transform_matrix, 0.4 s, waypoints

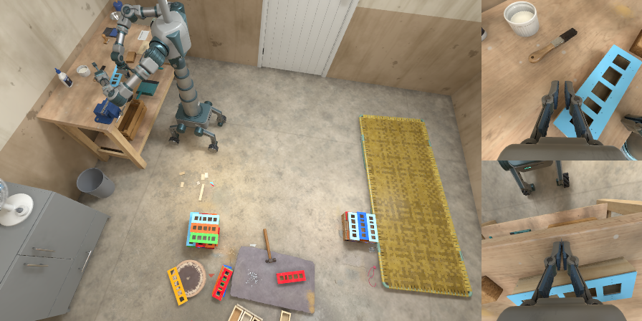R 418 121 856, 0 0 -100, 13 99 0, 2. L 569 195 914, 51 -51 -69, -70 -71 0, 10. Base. Camera -755 1325 2316, 9 -42 -90, -98 -21 0
right matrix: -0.991 0.132 0.002 0.418 0.132 0.991 0.002 0.121 -0.001 0.003 -1.000 0.856; gripper: 0.002
left matrix: 0.493 -0.701 0.515 0.569 -0.485 -0.713 -0.507 0.195 0.722 0.000 -0.692 0.914; gripper: 0.010
base: 0.000 0.000 0.000

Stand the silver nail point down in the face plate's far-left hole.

right matrix: -0.991 0.132 0.001 0.429 0.132 0.991 0.002 0.119 -0.001 0.002 -1.000 0.859; gripper: 0.003
left matrix: 0.493 -0.701 0.515 0.569 -0.485 -0.713 -0.506 0.195 0.722 0.000 -0.692 0.914
